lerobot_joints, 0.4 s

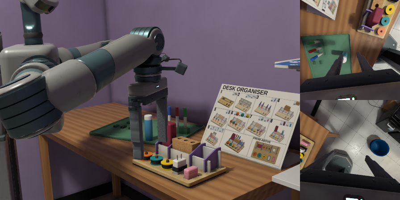R joints 88 93 -68 132 -76 105 -100, 349 -480 972, 0 0 -100, -63 -78 0, 128. L joints 96 52 -86 119 97 -95 27, 522 258 930, 0 -1 -100, -64 -77 1, 56. Torso joints 609. Base. Camera 158 -1353 1269, 21 96 -20, 97 -22 -4
{"right_j1.pos": 88.1, "right_j2.pos": 92.7, "right_j3.pos": -67.6, "right_j4.pos": 132.0, "right_j5.pos": -76.2, "right_j6.pos": 104.7, "right_j7.pos": -100.0, "right_grip.pos": 100, "left_j1.pos": 95.5, "left_j2.pos": 51.9, "left_j3.pos": -86.4, "left_j4.pos": 118.6, "left_j5.pos": 96.8, "left_j6.pos": -94.7, "left_j7.pos": 27.1, "left_grip.pos": 44, "t1.pos": 609.4, "forward.pos": 0.0, "left.pos": 0.0, "turn_left.pos": 0.0}

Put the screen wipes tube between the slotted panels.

{"right_j1.pos": 88.2, "right_j2.pos": 92.6, "right_j3.pos": -67.5, "right_j4.pos": 132.0, "right_j5.pos": -76.1, "right_j6.pos": 105.0, "right_j7.pos": -99.9, "right_grip.pos": 100, "left_j1.pos": 93.4, "left_j2.pos": 60.0, "left_j3.pos": -88.7, "left_j4.pos": 119.2, "left_j5.pos": 93.5, "left_j6.pos": -92.5, "left_j7.pos": 25.8, "left_grip.pos": 44, "t1.pos": 608.2, "forward.pos": 0.0, "left.pos": 0.1, "turn_left.pos": 0.0}
